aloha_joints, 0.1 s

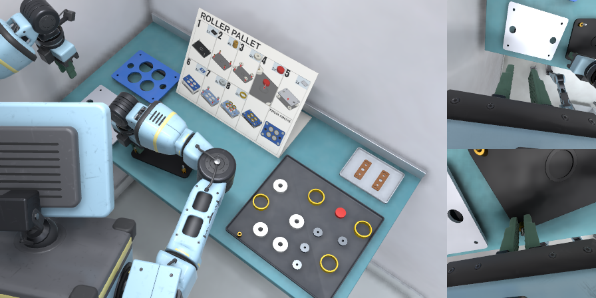R joints 118 15 -85 86 86 -94 96, 534 -30 30, 0 0 -100, -44 -90 0, 11. L joints 144 16 -92 53 105 -107 12, 622 159 252, 1 0 -100, -44 -90 -1, 27. Torso joints 351. Base. Camera -94 -442 1231, 48 11 -87, 19 -98 -2
[2.518, 0.285, -1.599, 0.923, 1.830, -1.868, 0.210, 0.24, 2.055, 0.260, -1.477, 1.496, 1.506, -1.644, 1.684, 0.10, 0.351, 0.000, 0.000, 0.000]

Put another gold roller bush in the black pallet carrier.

[2.517, 0.286, -1.599, 0.925, 1.830, -1.868, 0.211, 0.24, 2.040, 0.261, -1.483, 1.498, 1.492, -1.631, 1.684, 0.00, 0.351, 0.000, 0.000, 0.000]
